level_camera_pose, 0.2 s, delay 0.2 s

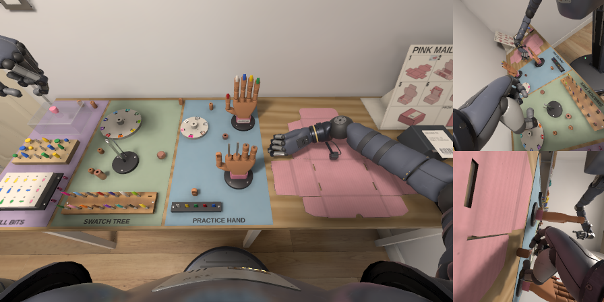R 170 567 412, -59 59 55, -70 -4 -71, 17, tips 17 24 106, 17 69 108, 7 43 74, -10 41 66, -21 39 59. L -410 266 318, 0 100 0, -100 0 -9, 14, tips 17 -26 106, 17 -68 108, 7 -44 74, -10 -40 66, -21 -39 60. Base. Head 0 56. Camera 590, 0 83 56, 100 0 0
R543642353441559555430496429017t500500500i500500500m500500500r500500500l500500500 L398567330500600500400500491014t500500500i500500500m500500500r500500500l500500500 B500500500 E500500

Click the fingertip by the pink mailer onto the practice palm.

R543637353449566556424497435016i500499500m500501499 L398567330500600500400500491015
